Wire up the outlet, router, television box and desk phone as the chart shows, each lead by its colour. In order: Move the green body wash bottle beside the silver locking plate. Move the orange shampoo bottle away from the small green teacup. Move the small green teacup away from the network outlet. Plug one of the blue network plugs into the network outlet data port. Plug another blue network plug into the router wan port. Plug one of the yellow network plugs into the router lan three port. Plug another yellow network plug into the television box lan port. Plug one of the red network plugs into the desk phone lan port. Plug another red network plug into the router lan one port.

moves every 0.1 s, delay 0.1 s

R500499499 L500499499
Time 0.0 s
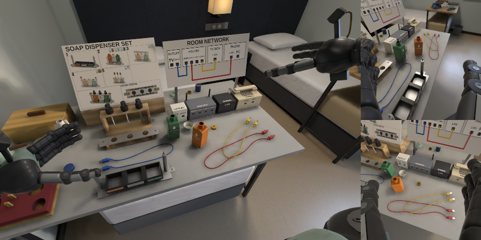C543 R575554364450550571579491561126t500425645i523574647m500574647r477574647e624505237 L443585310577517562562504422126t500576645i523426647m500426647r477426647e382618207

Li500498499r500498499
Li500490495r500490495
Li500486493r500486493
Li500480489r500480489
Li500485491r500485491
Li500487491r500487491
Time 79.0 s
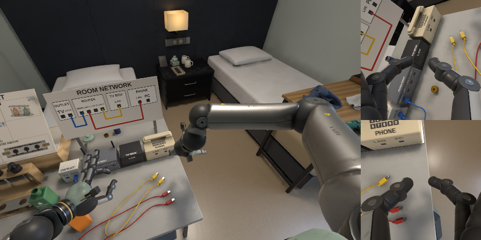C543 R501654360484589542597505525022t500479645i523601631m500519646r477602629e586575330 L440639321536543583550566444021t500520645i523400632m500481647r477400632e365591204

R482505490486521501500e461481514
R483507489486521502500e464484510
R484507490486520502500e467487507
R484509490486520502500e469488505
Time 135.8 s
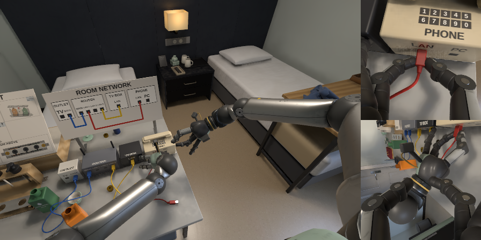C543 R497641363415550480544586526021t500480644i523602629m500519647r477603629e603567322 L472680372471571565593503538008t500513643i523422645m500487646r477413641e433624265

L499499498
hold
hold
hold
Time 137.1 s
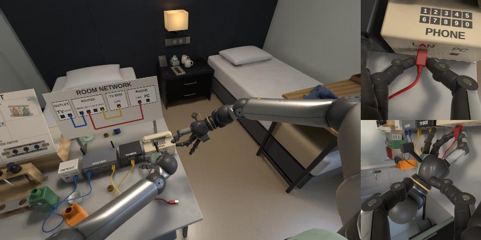C543 R497641364415550480544586526021t500480644i523602629m500519647r477603629e603567322 L472680372471571565592503538015t500517644i523422645m500484645r477413641e433624265

hold
Lt500501501i500494497r500496498
R500501497499502499500 L501495496t500502501i500486492m500498501r500492494
R499503494497504498500 L502489491i500485491r500490492
R499506489494508496500 L502481485t500502501i500487491r500492493
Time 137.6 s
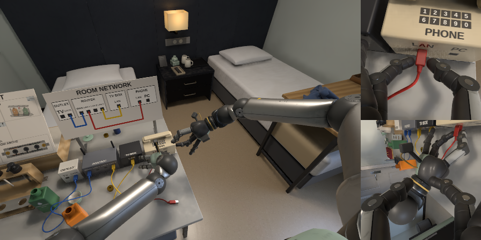C543 R497642363415550481545586525021t500480644i523602629m500519647r477603629e603568322 L473679371471571565592503538018t500518644i523417643m500483646r477410639e433624265

R499509485491513494500 L501474481t500502501i500488491r500493495
R499512482488517493500 L490471477i500491493
R498513479486519492500 L476472475r500495496
R498514478486520491500 L461481478i500496497r500496497
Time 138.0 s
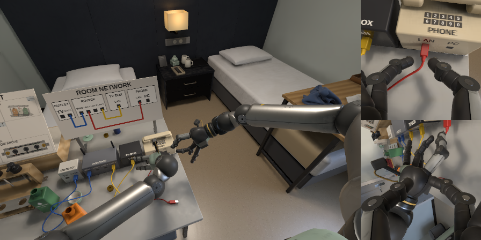C543 R497646358417554489554584505021t500480644i523602629m500519647r477603629e607569319 L472670364472571565593503538021t500520645i523401632m500482646r477405636e425623264

R497514479486520490500 L453492483r500496497
R498514479486520491500 L454500488r500496497
R498514479486520491500 L459503492r500496496e479506474
R499514479486520491500 L471503495e486504481
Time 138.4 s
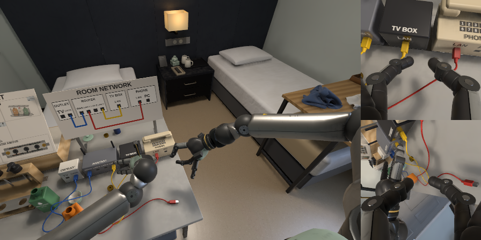C543 R496652350423564501561573470021t500480644i523602629m500519647r477603629e611571316 L454665357472571565593503538021t500520645i523397629m500482646r477401633e410625254

R498512480486520491500 L482503497r500497497e493503487
R498513479486520491500 L491501498e498502493
R498513479486520491500 Le500501497
R498513480485520491500
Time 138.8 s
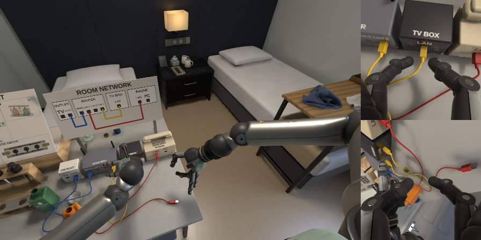C543 R496659342434575507555555437021t500480644i523602629m500519647r477603629e610573317 L446667356472571565593503538021t500520645i523397629m500482646r477398629e406626248

R497513480485520490500
R497514480486520490500 L500499499500500499500
R497514480486520490500e479505514
R498515479486520491500e476505514
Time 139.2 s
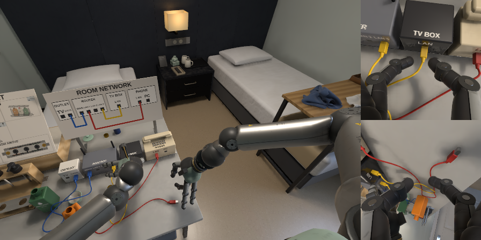C543 R496666333447585508538532413021t500480644i523602629m500519647r477603629e603576321 L445667355472571565592502538021t500520645i523397629m500482646r477398629e406626248

R498516480486520491500 L499499499
R498518482486519491500
R498520484488516492500
R499519489492511494500
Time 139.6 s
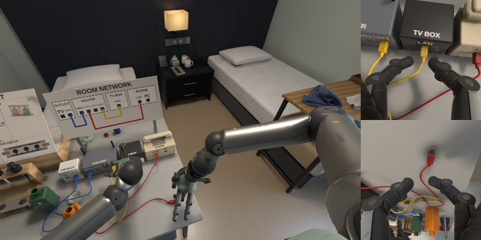C543 R495673325460592503513509401021t500480644i523602629m500519647r477603629e594579326 L445666355472571565593502538021t500520645i523397629m500482646r477398629e406626247

R500515493496506497500
R500508496498503499500
hold
R500500499
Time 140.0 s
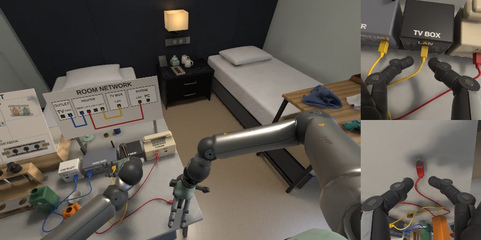C543 R495680322466594499502500400021t500480644i523602629m500519647r477603629e589583327 L446666355472571565593502538021t500520645i523397629m500482646r477398629e406626247

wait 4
R500499500
L500499500
R500499500
hold
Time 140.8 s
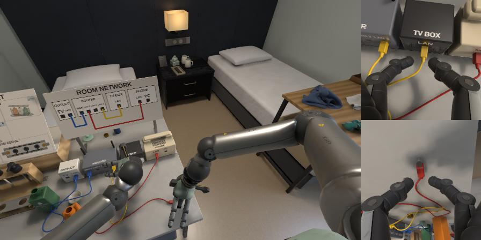C543 R495680322466594499502500400021t500480644i523602629m500519647r477603629e589583327 L445666356472571565592502538021t500520645i523397629m500482646r477398629e406626248

hold
R500500499
R499502499500499500500
R498504499501498500500
R498505499
